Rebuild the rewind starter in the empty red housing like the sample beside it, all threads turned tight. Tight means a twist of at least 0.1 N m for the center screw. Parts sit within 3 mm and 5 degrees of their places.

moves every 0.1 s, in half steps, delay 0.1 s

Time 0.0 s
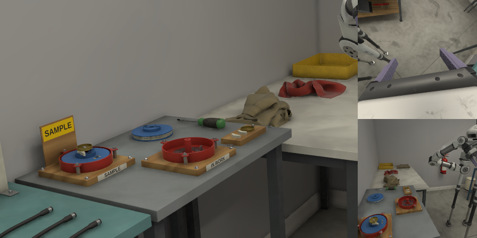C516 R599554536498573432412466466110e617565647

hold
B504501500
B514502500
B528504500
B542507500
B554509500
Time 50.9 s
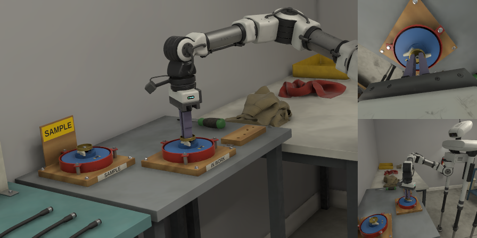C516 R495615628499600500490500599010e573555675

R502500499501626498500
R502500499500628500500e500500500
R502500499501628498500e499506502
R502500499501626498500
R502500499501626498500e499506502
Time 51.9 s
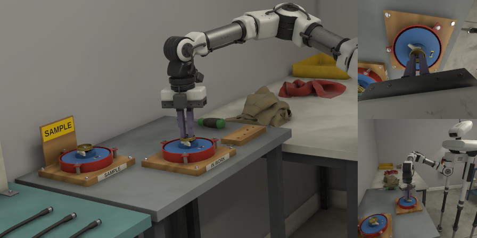C516 R495616628499600500587501451010e573550674

R500500500500526500500
R500498500500456500500
R500498500500404500500
R500498500498376499500
R500500500500372500500
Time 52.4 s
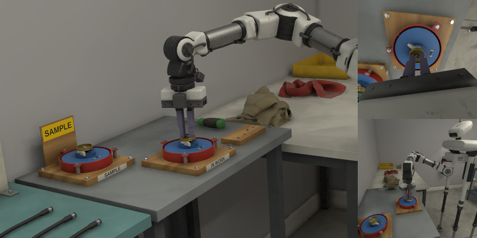C516 R495615628499600500599501489013e573554675

R500500500500372500500
R500500500500370500500
R500500500500370500500
R500500500499370502500
R500502500500372500500
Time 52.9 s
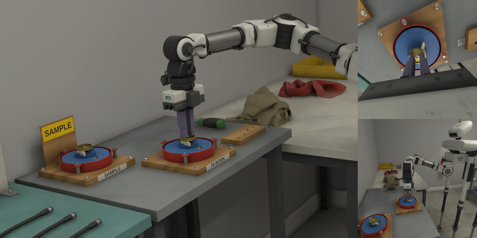C516 R495615628499600500553501585013e572561677

R500500500500372500500
R501500498500372500500
R500500500500370500500
R500500500500370500500
R500500500500370500500e495526503
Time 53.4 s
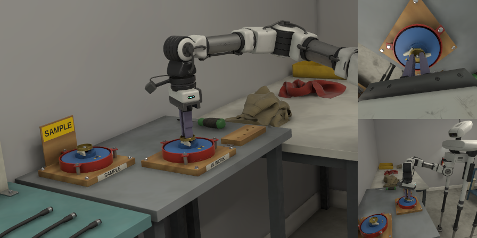C516 R495615628500600500447500585013e570566677

R500500500500372500500
R500500500500372500500
R498500499500370500500
R500500500500370500500
R500500500500372500500
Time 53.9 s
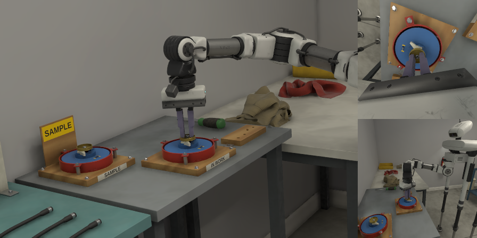C516 R495615628499600500401499489013e570571678

R500500500500372500500
R501500498500370500500
R501500498500370500500e500500500
R500500500500372500500e501486498
R499500502500372500500
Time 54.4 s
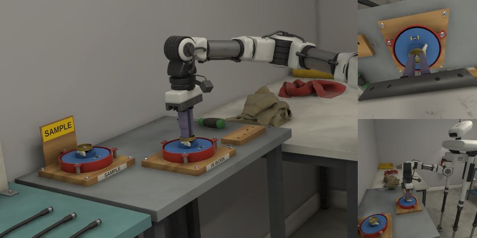C516 R495615628499600500466499406013e570572678

R500500500500370500500
R500500500500378500494
R500500500500420500500
hold
hold
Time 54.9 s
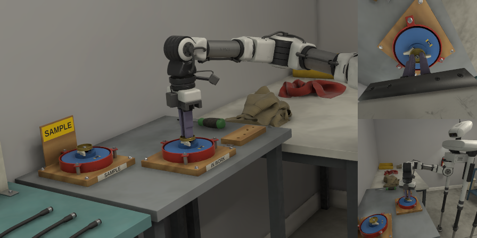C516 R495615629499600499544500410010e569573678

hold
hold
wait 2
R501500498500548500500
R501500498500598500500
R501500498500626500500
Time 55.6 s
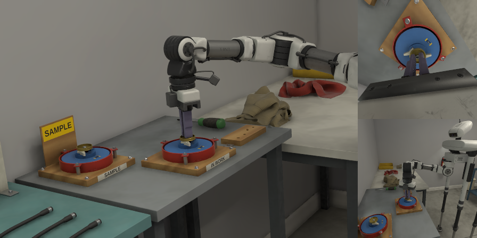C516 R495615629499600500514500401009e570572678

R500500500501630498500
R500500500500630500500
R500500500500630500500
R500502500500628500500
R500502500500628500500
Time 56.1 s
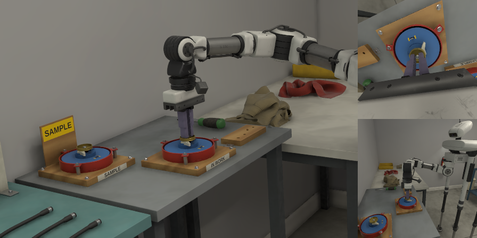C516 R495615628499600500417499445009e570567677

R500502500500630500500
R500502500500630500500
R500502500500630500500
R500502500500628500500e504486499
R500502500500628500500
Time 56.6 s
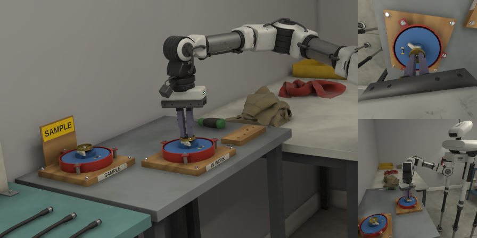C516 R495615628499600500414499551009e571562677

R500502500500630500500
R500502500500630500500
R502502501500630500500
R502502501500628500500
R502502501500628500500
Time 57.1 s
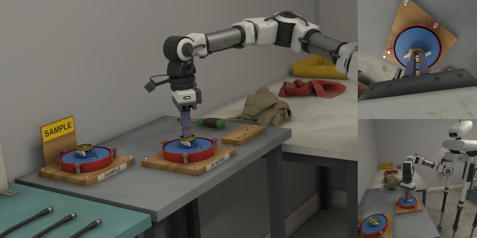C516 R495615628499600500508500600009e572556675

R501502498500628500500e501496498
R501502498501630498500e498502499
R501502498501630498500
R502502501501628498500e499504502
R502502501500628500500
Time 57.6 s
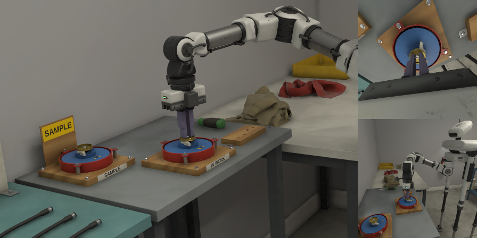C516 R495615628499600500593501536009e573554675

R500502500500630500500
R501502498500630500500
R500502500500620500503e503476490
R500502500500578500500
R500502500501526498500
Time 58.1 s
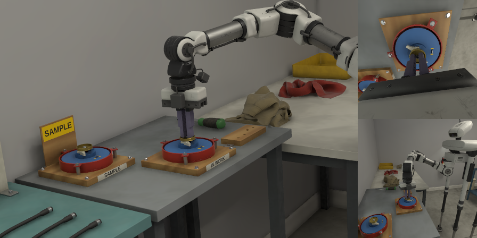C516 R495615628499600500581501441012e573549673

R500500500500456500500
R500498500500404500500
R500498500500376500500
R500500500500372500500
R500500500500372500500
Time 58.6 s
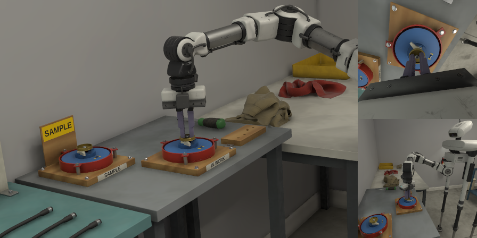C516 R495615628499600500599501511012e573554675

R500500500500372500500
R500500500500370500500
R500502500500370500500
R500500500500370500500
R500500500500372500500
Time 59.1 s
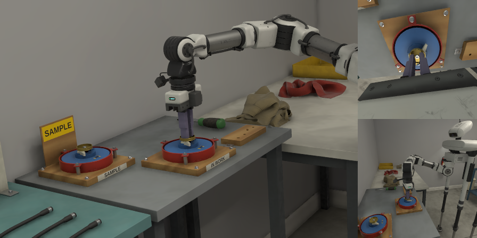C516 R495616628499600500533500594012e571561677

R500500500500372500500
R500500500500370500500e494530505
R499500498500370500500
R501500498500372500500
R500500500500372500500
